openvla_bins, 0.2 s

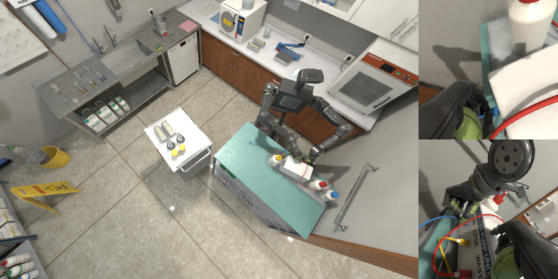R 784 170 1453, 5 68 73, 55 59 -59, 71, tips 15 -12 123, 15 105 124, 6 43 74, -10 40 66, -21 39 60. L 905 231 1503, -37 38 85, -87 -46 -17, 0, tips 17 -38 106, 19 -53 108, 7 -45 63, -10 -43 56, -22 -41 51. Base. Camera 1513, 1 -40 -91

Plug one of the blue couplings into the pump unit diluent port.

128 126 123 128 128 128 150 128 128 128 128 128 128 128 128 128 128 128 128 128 128 128 128 128 128 128 128 128 0 127 135 132 127 121 132 128 129 131 128 128 131 128 129 130 128 128 128
